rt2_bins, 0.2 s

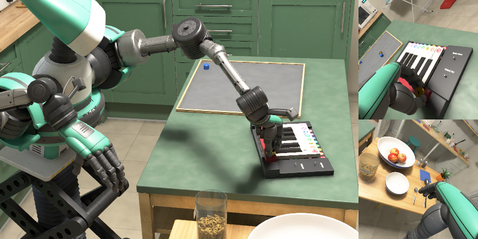R 403 -332 218, 1 0 -100, 100 1 1, 96, tips 15 -12 123, 21 106 124, 4 106 125, -13 107 122, -28 104 102. L 629 164 65, 1 0 -100, -5 -100 0, 16, tips 16 -32 123, 24 -61 124, 5 -64 125, -9 -40 62, -21 -40 56. Base. Camera 1086 -1215 915, -42 78 -46, 89 45 -4

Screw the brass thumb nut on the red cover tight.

0 128 128 128 128 128 128 0 128 128 128 128 128 128 128 128 128 128 128 128 128 128 128 128 128 128 128 128 101 253 128 128 128 128 128 128 128 128 128 127 128 127 128 128 127 128 128 128
